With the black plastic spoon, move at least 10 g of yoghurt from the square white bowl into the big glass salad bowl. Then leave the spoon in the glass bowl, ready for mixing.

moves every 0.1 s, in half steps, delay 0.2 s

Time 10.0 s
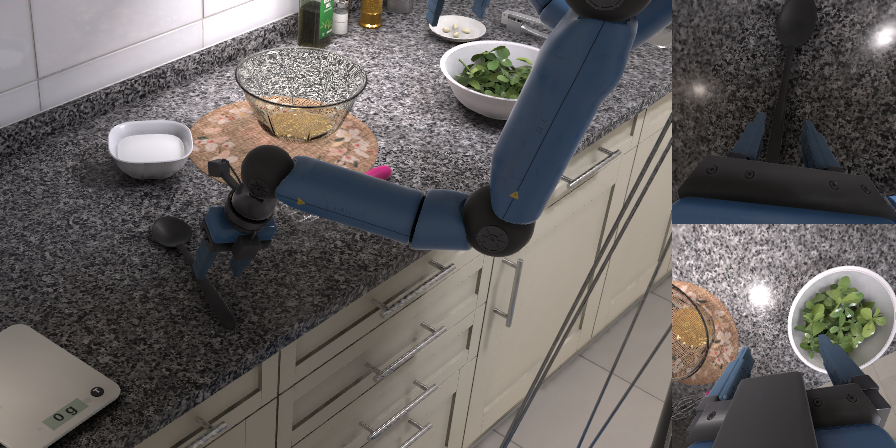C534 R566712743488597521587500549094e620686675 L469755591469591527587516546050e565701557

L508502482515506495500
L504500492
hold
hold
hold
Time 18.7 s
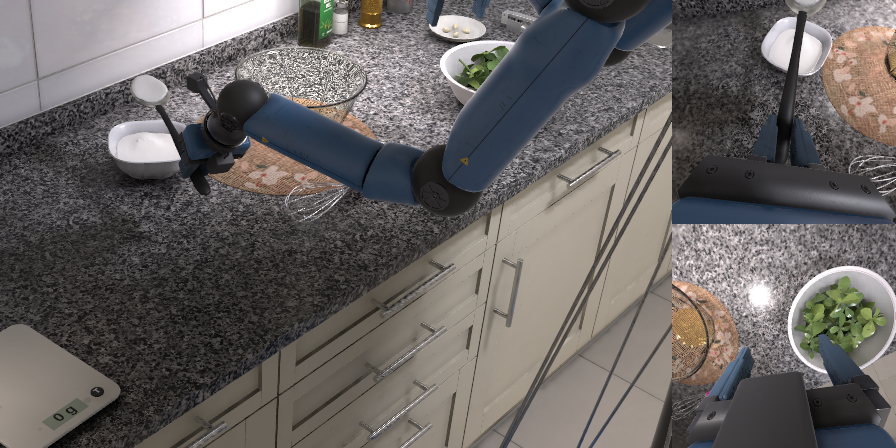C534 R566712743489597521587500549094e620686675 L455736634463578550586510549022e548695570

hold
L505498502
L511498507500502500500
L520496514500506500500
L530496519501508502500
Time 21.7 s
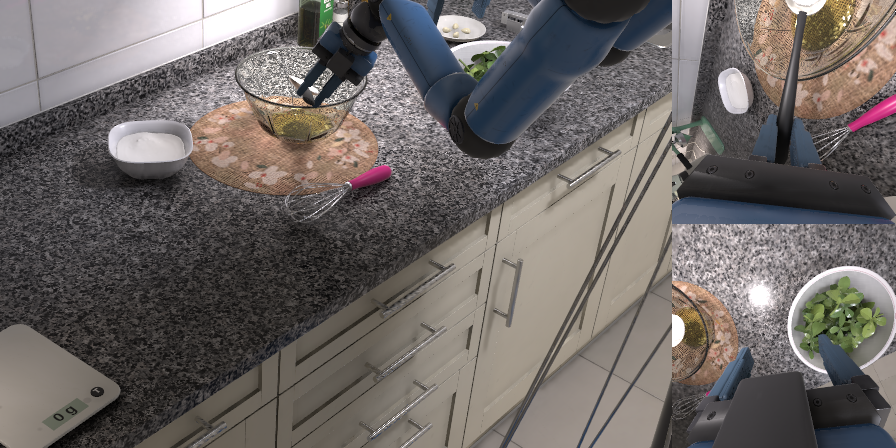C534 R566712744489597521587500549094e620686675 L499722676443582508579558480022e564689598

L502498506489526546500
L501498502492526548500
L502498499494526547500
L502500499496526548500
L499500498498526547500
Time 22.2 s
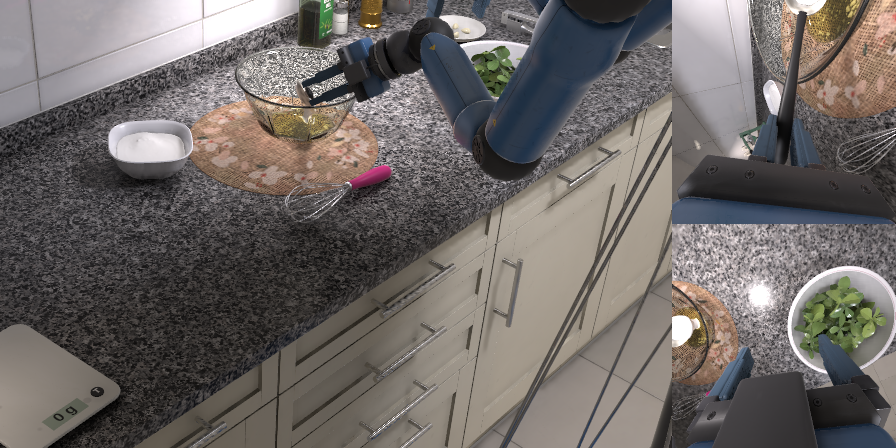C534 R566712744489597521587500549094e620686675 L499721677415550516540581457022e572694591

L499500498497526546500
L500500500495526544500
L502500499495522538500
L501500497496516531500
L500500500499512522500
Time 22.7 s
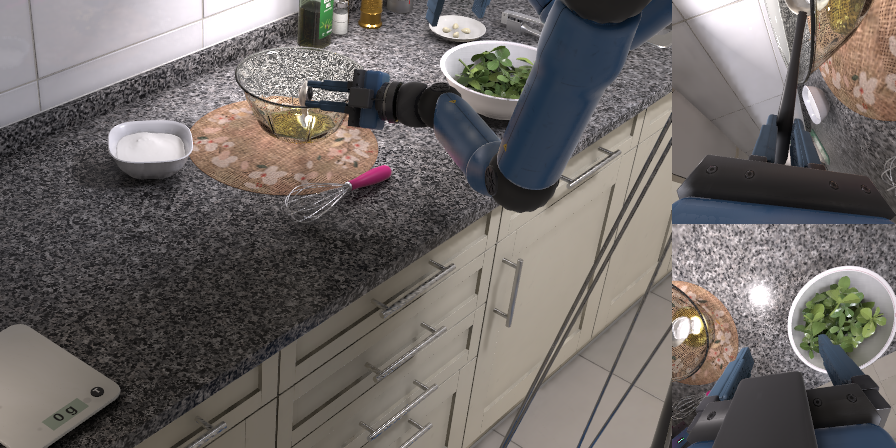C534 R566712743489597521587500549094e620686675 L500722678408511538489586450022e575699580

L500500500500508513500
hold
hold
hold
hold
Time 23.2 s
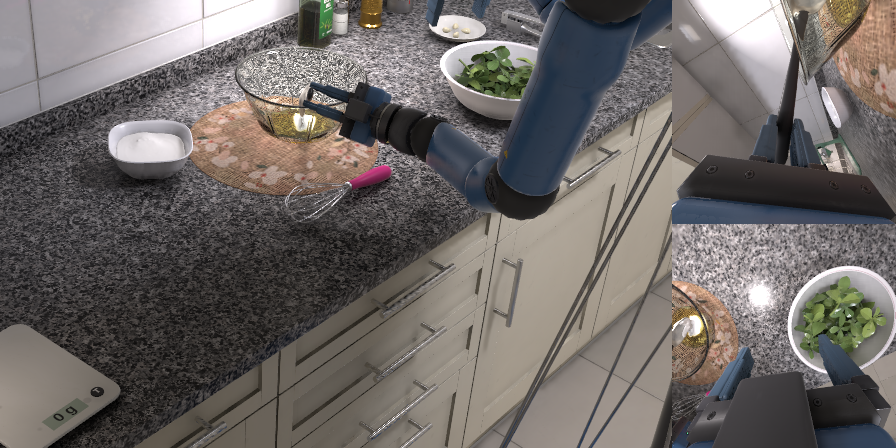C534 R566712743489597521587500549094e620686675 L500722677412495547469581450022e575700578

hold
hold
hold
hold
hold
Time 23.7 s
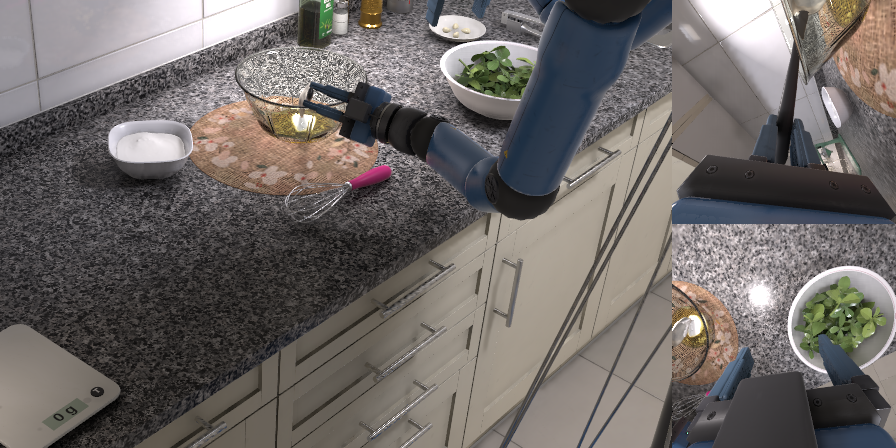C534 R566712743489597521587500549094e620686675 L500722677412495547469581450022e575700578

L501498497
hold
L500498500
hold
hold
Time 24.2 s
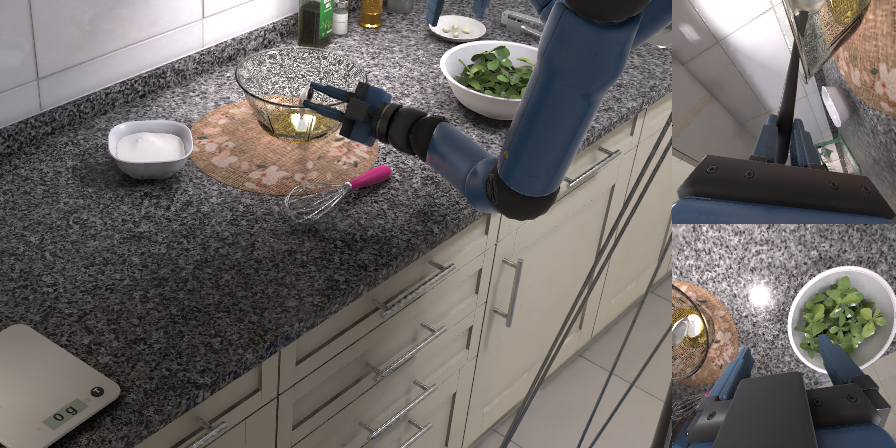C534 R566712743489597521587500549094e620686675 L500722677412495547469581450022e575700577

hold
hold
hold
hold
hold
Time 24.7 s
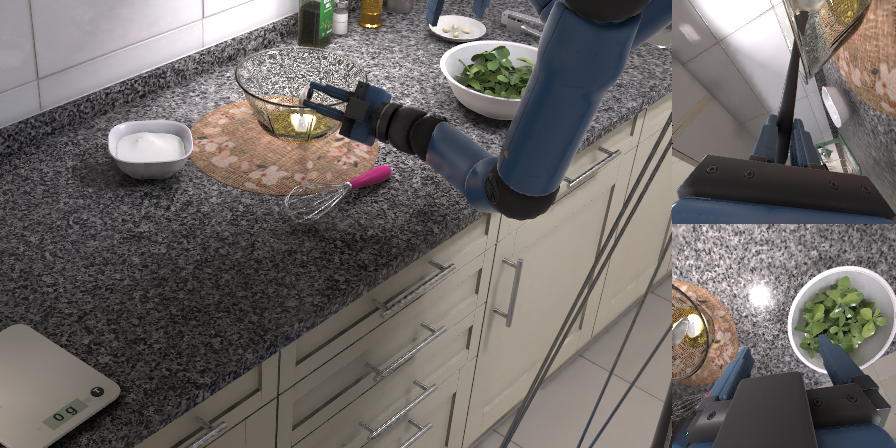C534 R566712743489597521587500549094e620686675 L500722677412495547469581450022e575700577

hold
hold
hold
hold
hold
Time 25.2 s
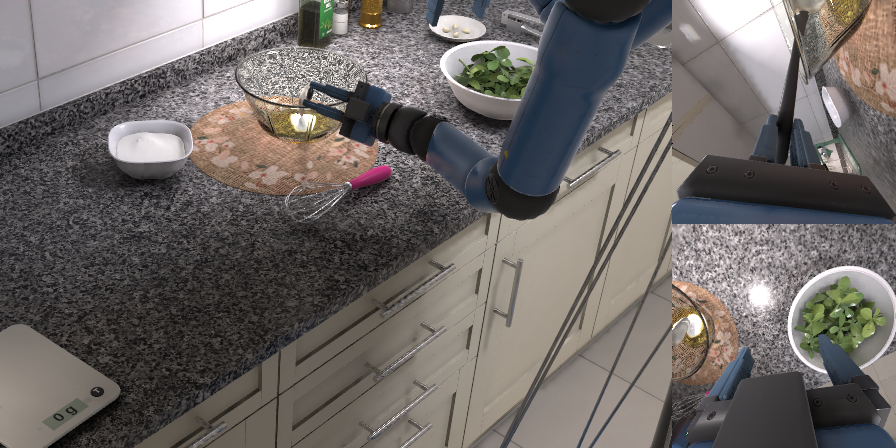C534 R566712743489597521587500549094e620686675 L500722677412495547469581450022e575700577

hold
hold
hold
hold
hold
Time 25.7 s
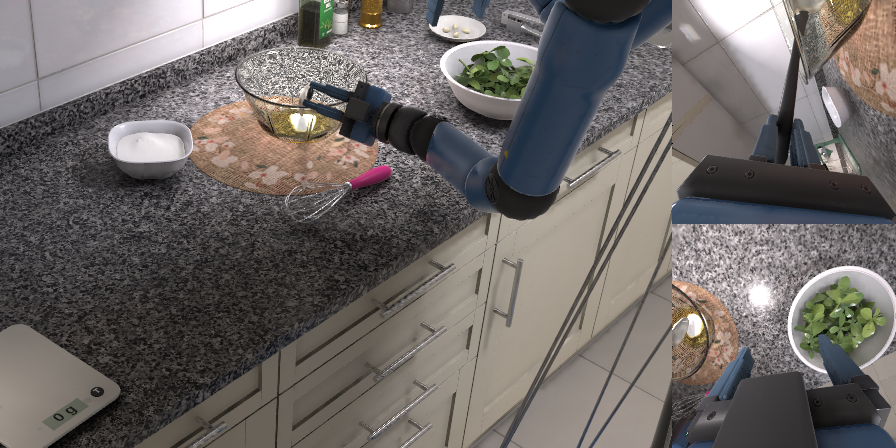C534 R566712743489597521587500549094e620686675 L500722677412495547469581450022e575700577

hold
hold
hold
hold
hold
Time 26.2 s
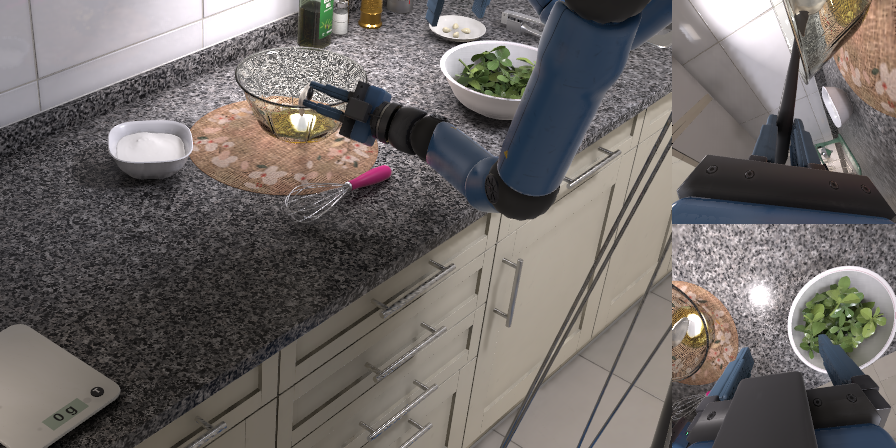C534 R566712743489597521587500549094e620686675 L500722677412495547469581450022e575700577

hold
hold
hold
hold
hold
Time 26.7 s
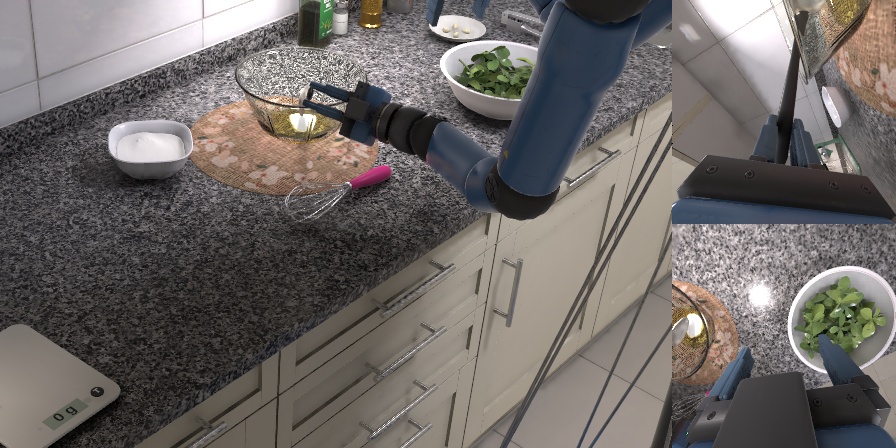C534 R566712743489597521587500549094e620686675 L500722677412495547469581450022e575700577

hold
hold
hold
hold
hold
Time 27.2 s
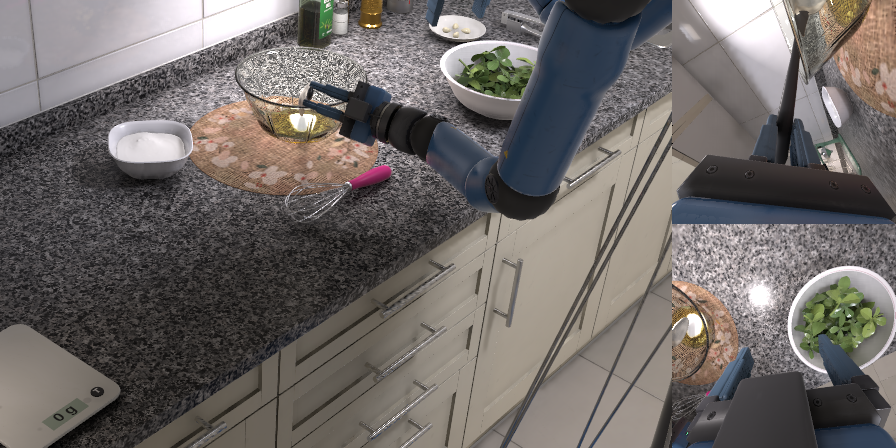C534 R566712743489597521587500549094e620686675 L500722677412495547469581450022e575700577

hold
hold
hold
hold
hold
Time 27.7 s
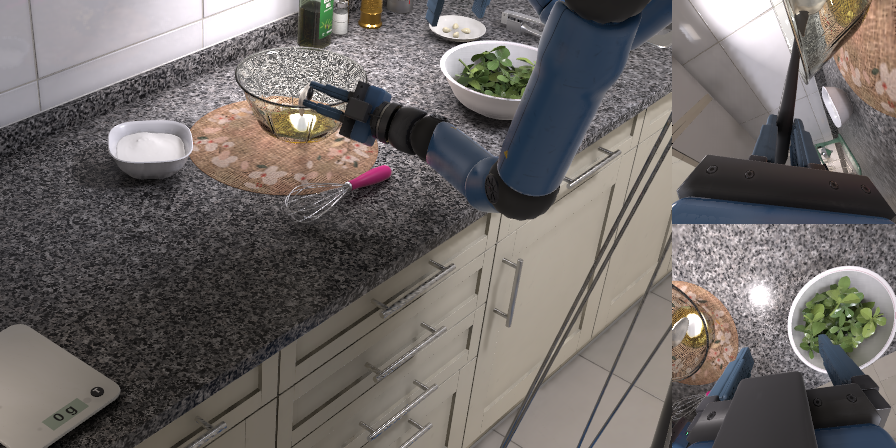C534 R566712743489597521587500549094e620686675 L500722677412495547469581450022e575700577

hold
hold
hold
hold
hold
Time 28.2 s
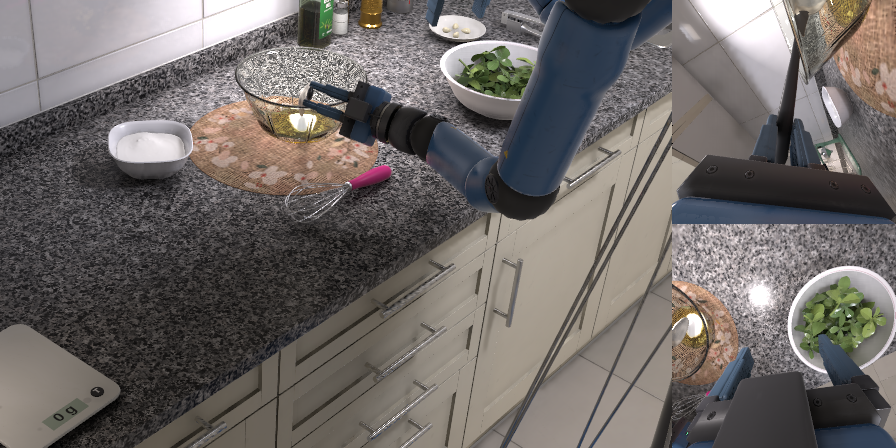C534 R566712743489597521587500549094e620686675 L500722677412495547469581450022e575700577

hold
hold
hold
hold
L500500500501498496500
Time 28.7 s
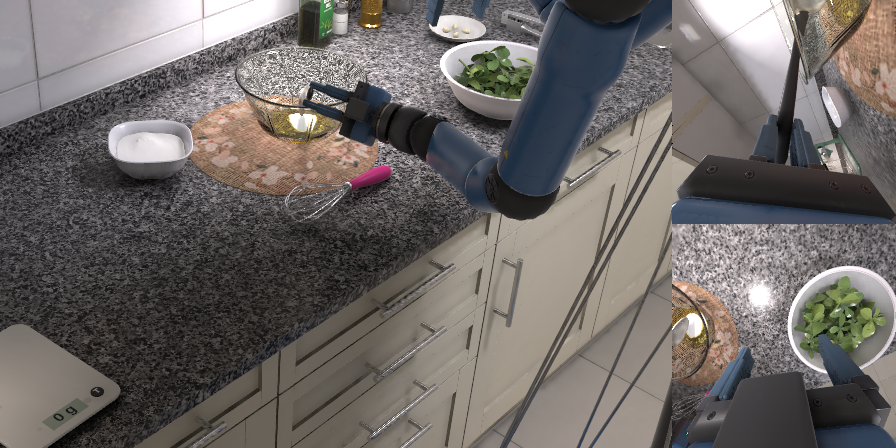C534 R566712743489597521587500549094e620686675 L500722677412495547469581450022e575700577

L500500500500494489500
L501498502500488481500
L501500502501482472500
L499502504502478463500
L500502506502476457500
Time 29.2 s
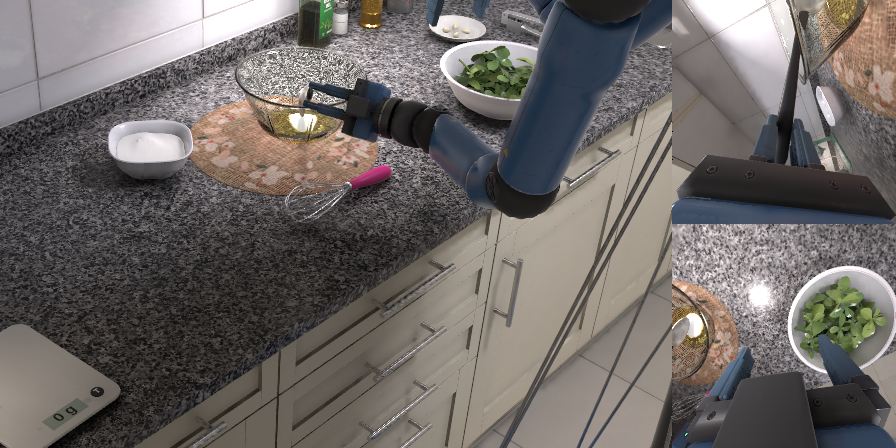C534 R566712743489597521587500549094e620686675 L500722677410503543479583449022e575699579

L499502504501474455500
L499504504499472456500
L499502504501472455500
L499502504501472455500
L499504504502472457500
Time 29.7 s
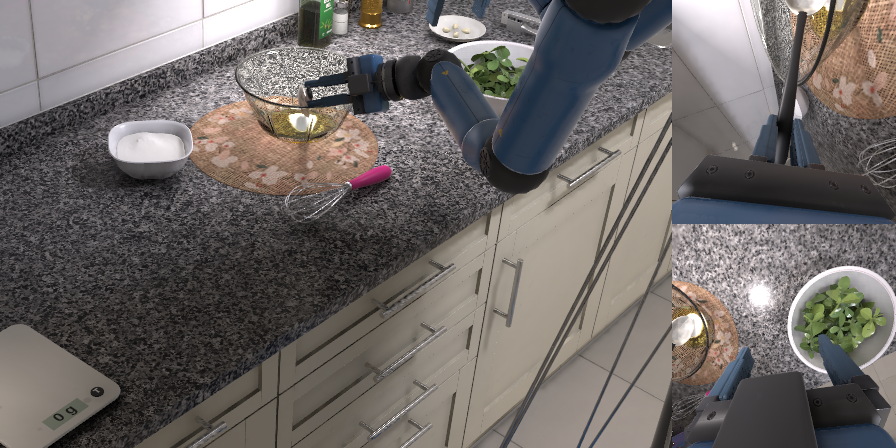C534 R566712743489597521587500549094e620686675 L499723679410539521524583450022e573695590

L498504505502472457500
L498504505499472456500
L498504507499472456500
L496506508500472458500
L496506508500472460500
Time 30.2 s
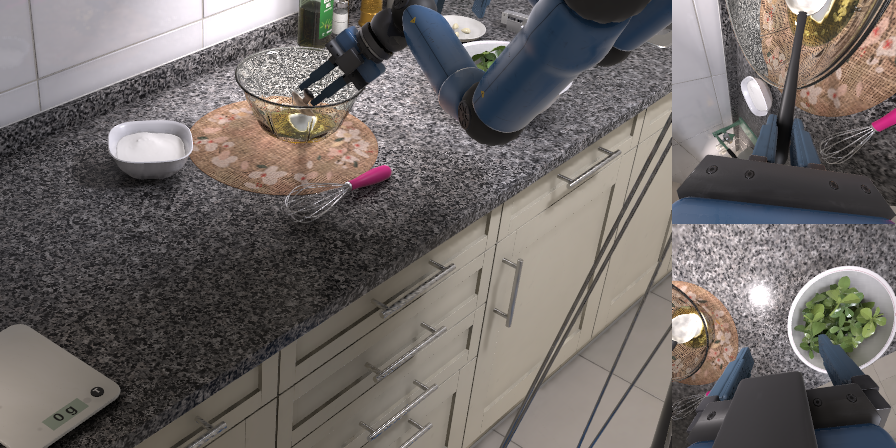C534 R566712743488597521587500549094e620686675 L499724680432573499568563463022e565684605

L498506507501474461500
L498508507501478468500
L498510507500484477500
L499508504501490485500
L501506502502494493500
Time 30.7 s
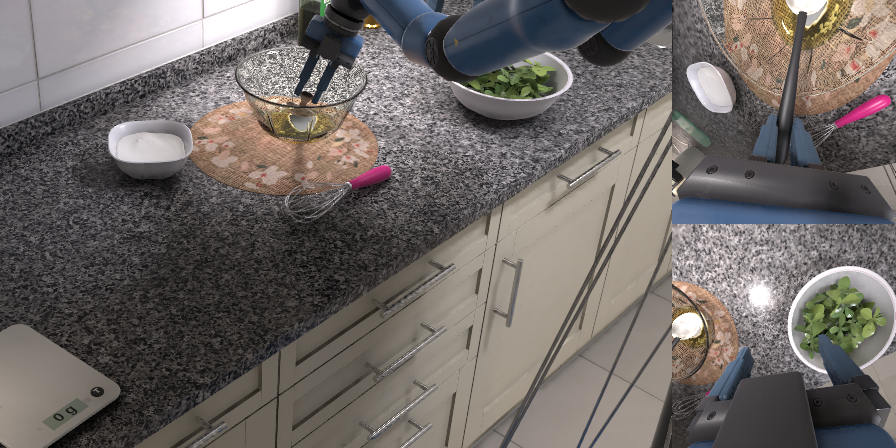C534 R566712744489597521587500549094e620686675 L498726682466593485593532483022e552667619

L500504500
hold
L500500500
L500500500497500499500
hold
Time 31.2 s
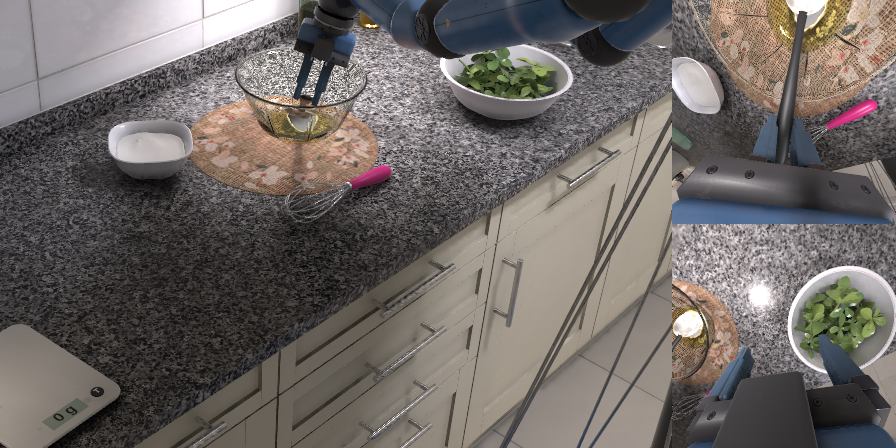C534 R566712743489597521587500549094e620686675 L498728683473595484596525489022e549661621

hold
hold
hold
hold
hold
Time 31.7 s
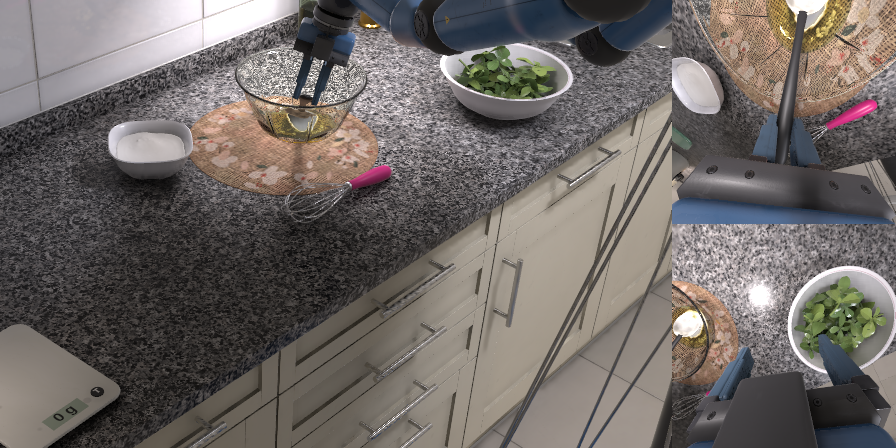C534 R566712743489597521587500549094e620686675 L498728683474595484596525489022e549660622

hold
hold
hold
hold
L502500499500500500522
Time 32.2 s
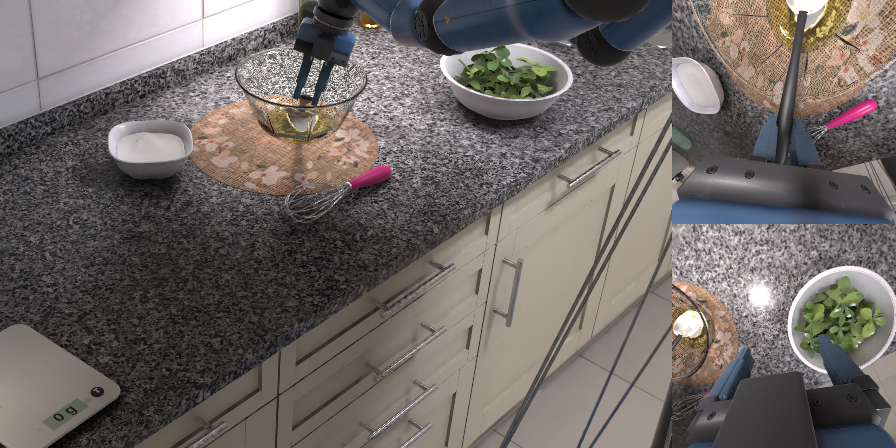C534 R566712743489597521587500549094e620686675 L498728683474595484596525489022e549660622

hold
hold
hold
hold
L502490499
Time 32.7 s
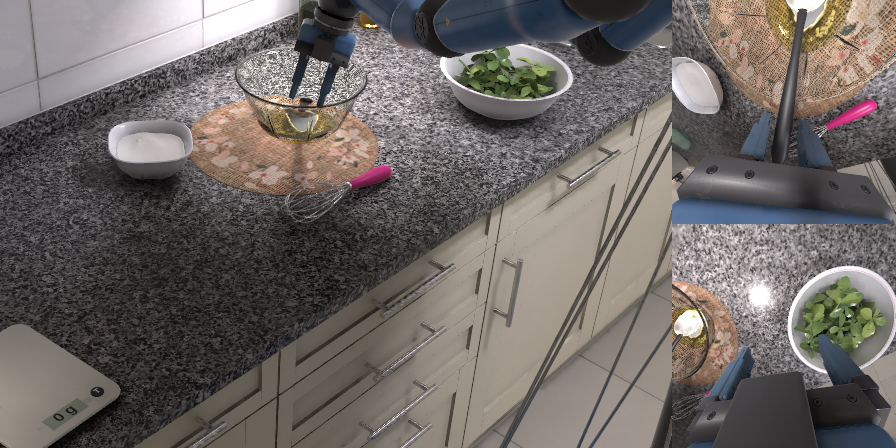C534 R566712743489597521587500549094e620686675 L498728683474595484596525489044e549661622

L504480501500500500509
L509464497502500499500
L516448490506500500512
L516446479515500499500
L512450468523500498500
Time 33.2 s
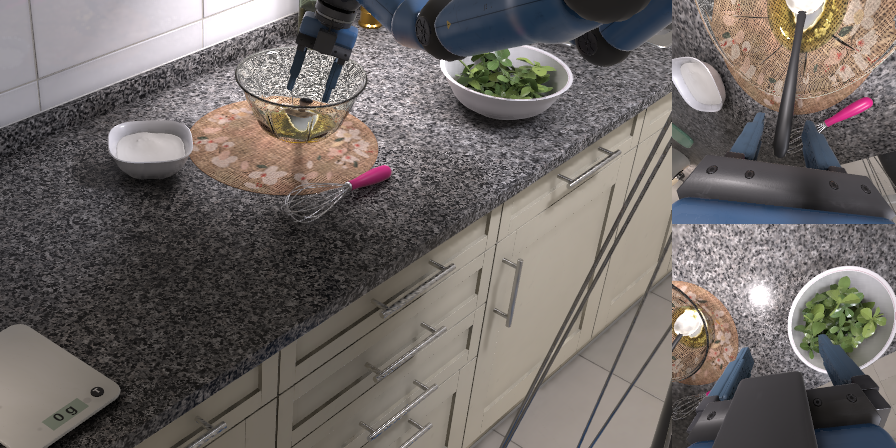C534 R566712744489597521587500549094e620686675 L499724683474595485596525489053e550663620

L509454461527500499511
L509456459529500498500
L509464465525500498504
L504476475516500498500
L502488489508500499500
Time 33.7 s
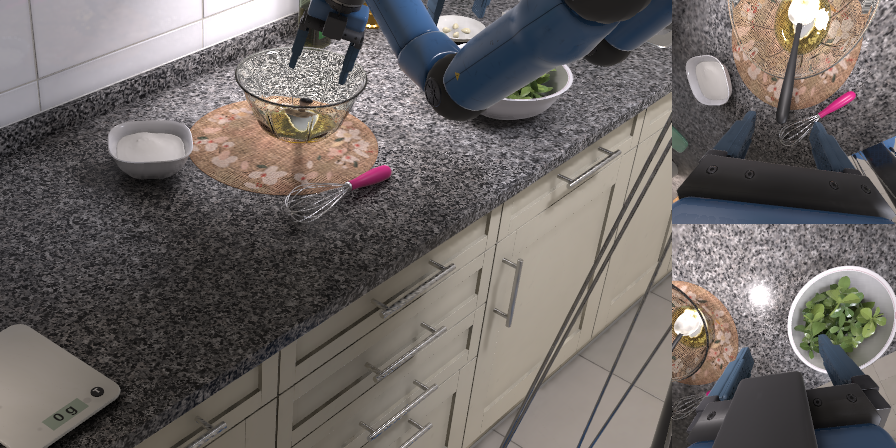C534 R566712743489597521587500549094e620686675 L503710675475597506597525494076e554680606

L501496497
hold
hold
hold
L501498497
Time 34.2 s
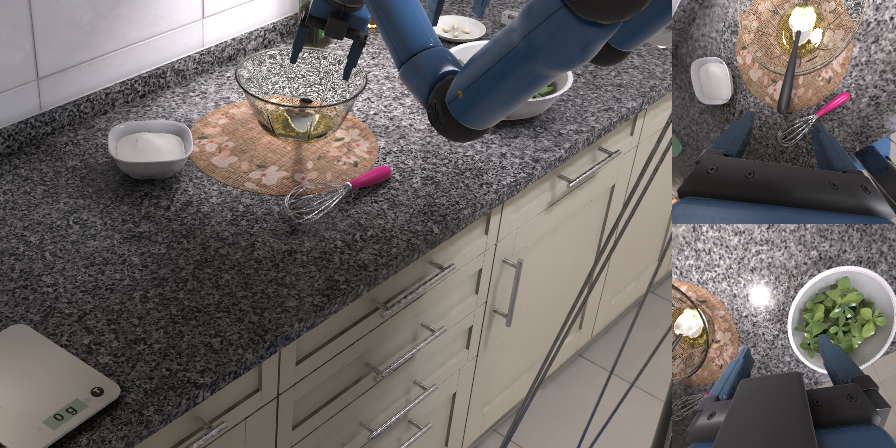C534 R566712744489597521587500549094e620686675 L503706672476596514597525496080e555684601

hold
hold
L500500500
hold
hold
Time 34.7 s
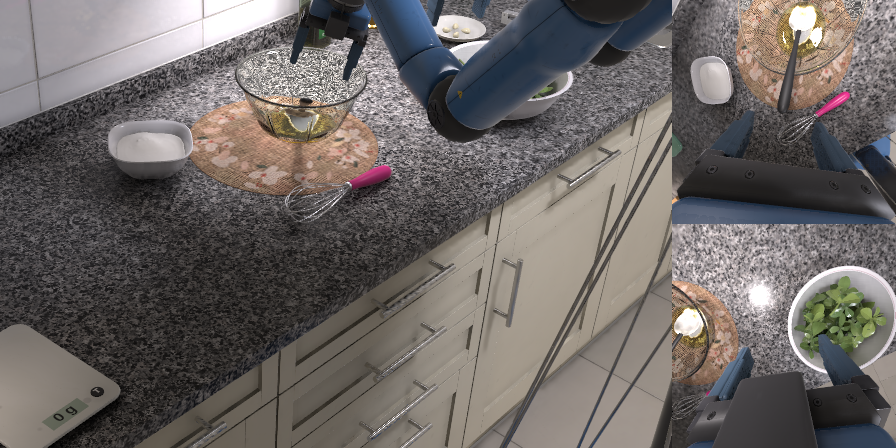C534 R566712743489597521587500549094e620686675 L503706672476596514597525496080e555684601

hold
hold
hold
hold
hold
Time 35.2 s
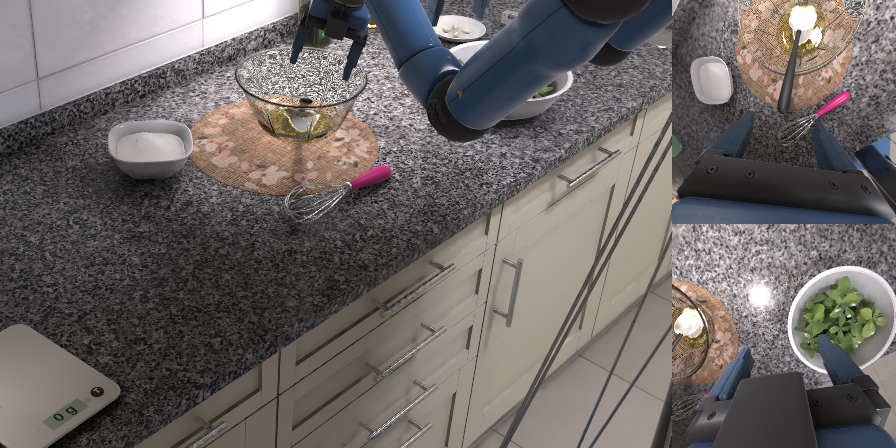C534 R566712743489597521587500549094e620686675 L503706672476596514597525496080e555684601

hold
hold
hold
hold
hold
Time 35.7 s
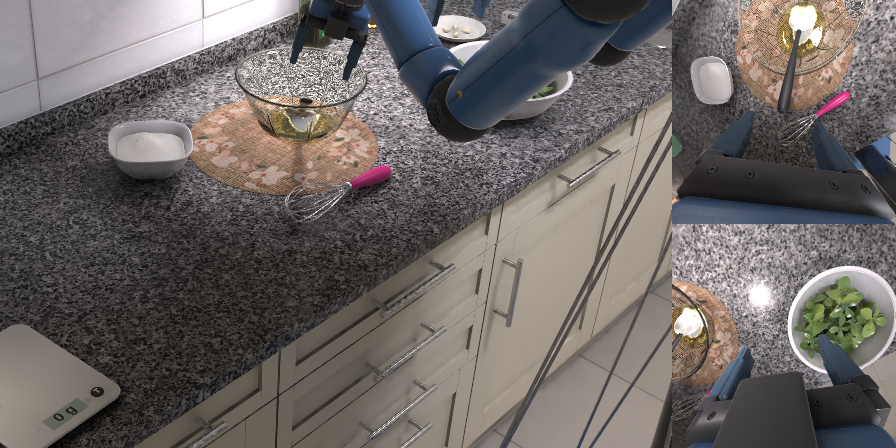C534 R566712743489597521587500549094e620686675 L503706672476596514597525496080e555684601

hold
hold
hold
hold
hold
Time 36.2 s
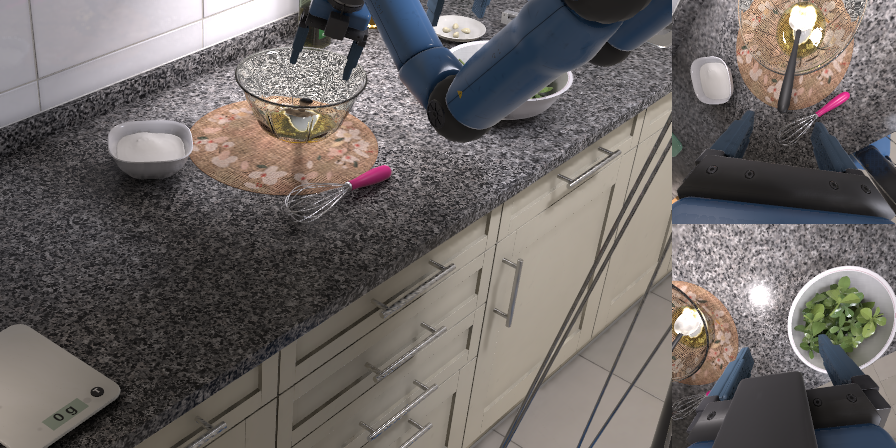C534 R566712743489597521587500549094e620686675 L503706672476596514597525496080e555684601

hold
hold
hold
hold
hold
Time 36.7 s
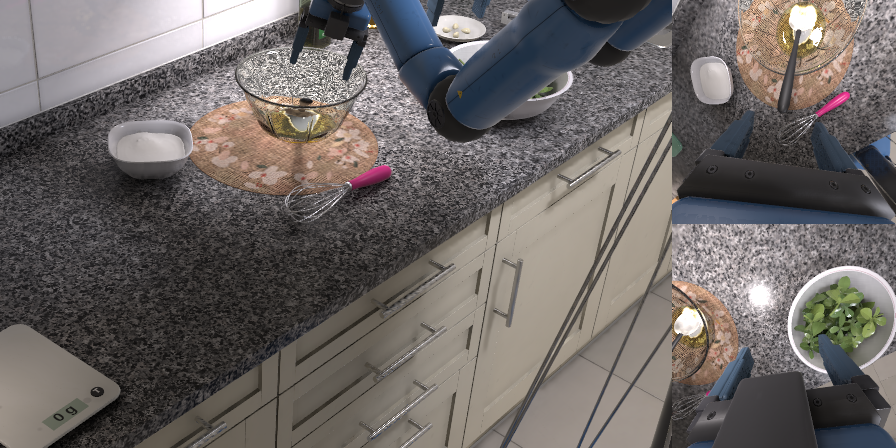C534 R566712743489597521587500549094e620686675 L503706672476596514597525496080e555684601

hold
hold
hold
hold
hold
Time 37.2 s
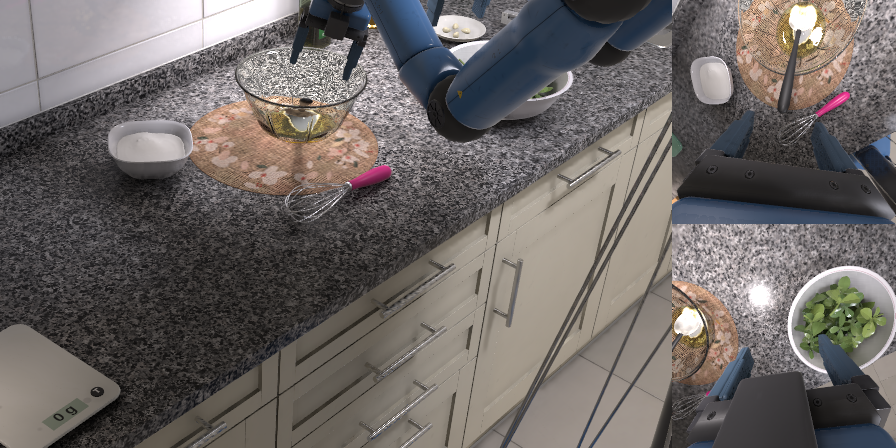C534 R566712743489597521587500549094e620686675 L503706672476596514597525496080e555684601

hold
hold
hold
hold
hold
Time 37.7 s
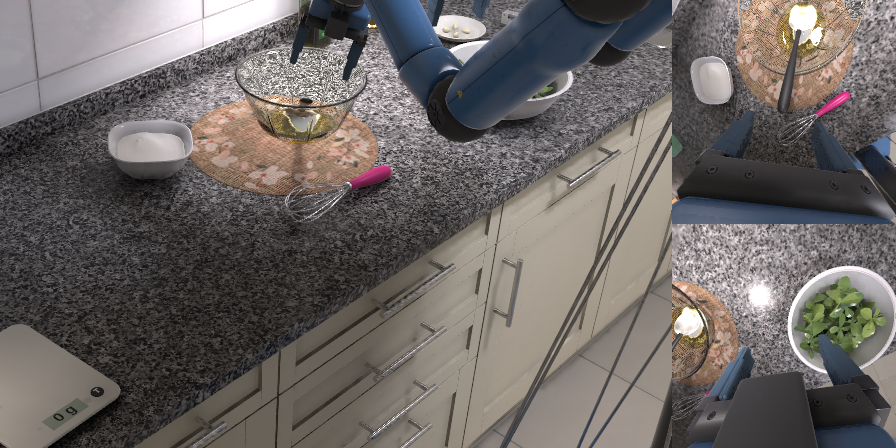C534 R566712743489597521587500549094e620686675 L503706672476596514597525496080e555684601

hold
hold
hold
hold
hold
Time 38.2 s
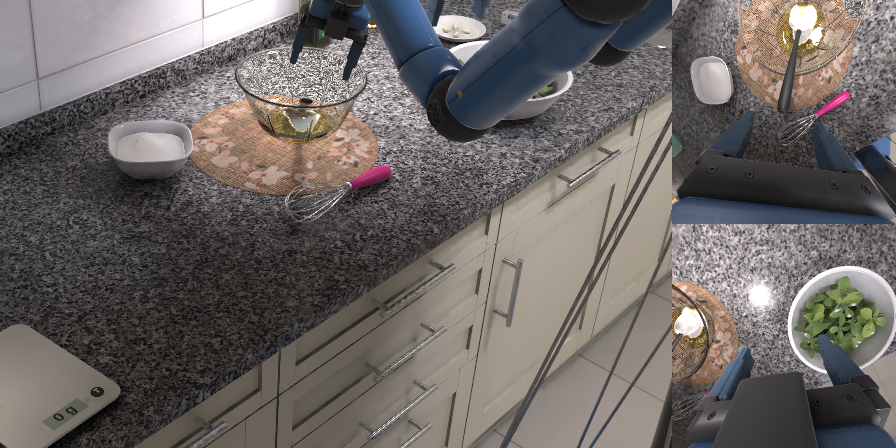C534 R566712743489597521587500549094e620686675 L503706672476596514597525496080e555684601

hold
hold
hold
hold
hold
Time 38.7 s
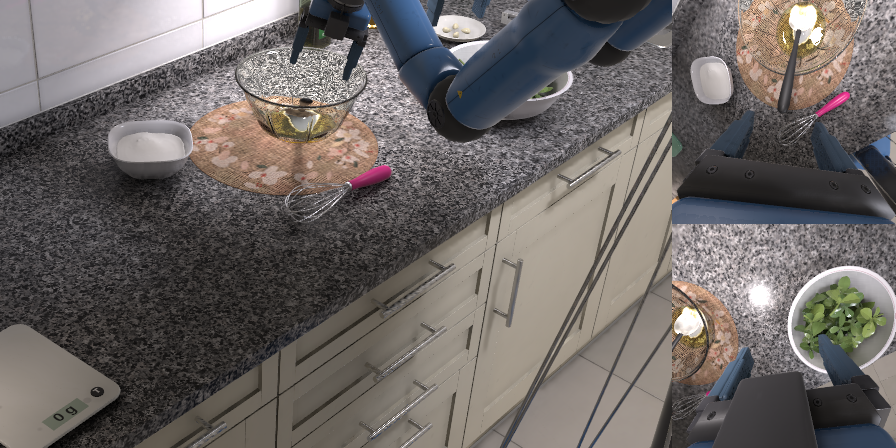C534 R566712743489597521587500549094e620686675 L503706672476596514597525496080e555684601

hold
hold
hold
hold
hold
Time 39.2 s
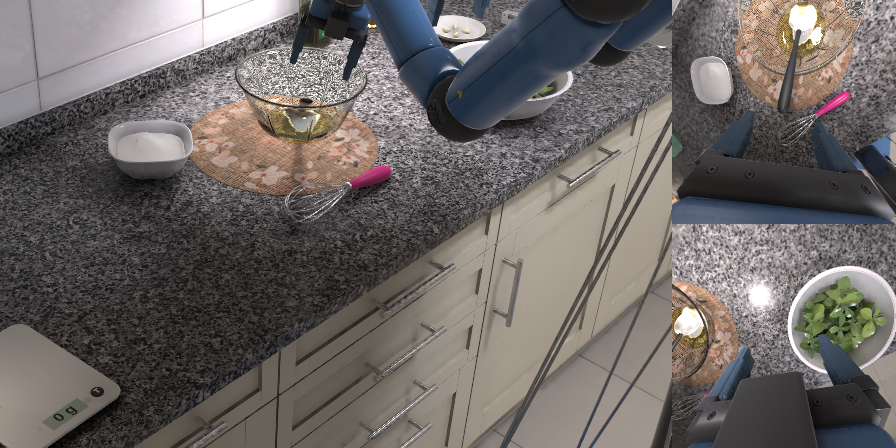C534 R566712743489597521587500549094e620686675 L503706672476596514597525496080e555684601

done
